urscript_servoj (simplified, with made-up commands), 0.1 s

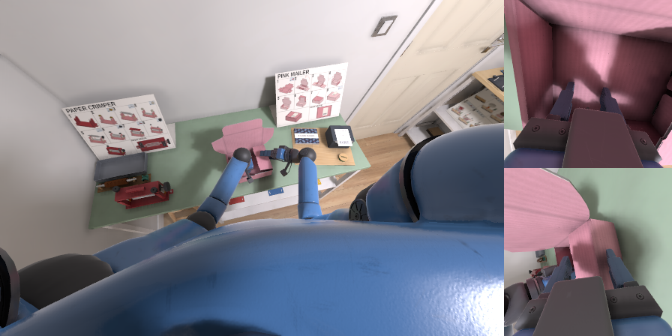R joints 20 -3 92 52 -73 -14, 509 -191 890, 52 62 -59, -1 -69 -73, 64. L joints -36 17 70 -5 -80 37, 479 -55 817, 14 0 -99, 1 -100 0, 49. Torso joints 764. Base. Camera 90 -16 1668, 42 -10 -90, -22 -97 0
right: servoj([0.3419, -0.0564, 1.6143, 0.9085, -1.2811, -0.2483])
right: rq_move(81)
left: servoj([-0.6329, 0.2925, 1.2264, -0.0830, -1.4021, 0.6488])
left: rq_move(123)
set_torso([0.764])
set_base([0.000, 0.000, 0.0000])

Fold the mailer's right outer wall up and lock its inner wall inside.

right: servoj([0.3480, -0.0398, 1.5699, 0.9349, -1.2809, -0.2716])
right: rq_move(87)
left: servoj([-0.6407, 0.3012, 1.1729, -0.0839, -1.3622, 0.6560])
left: rq_move(118)
set_base([0.000, 0.000, -0.0003])
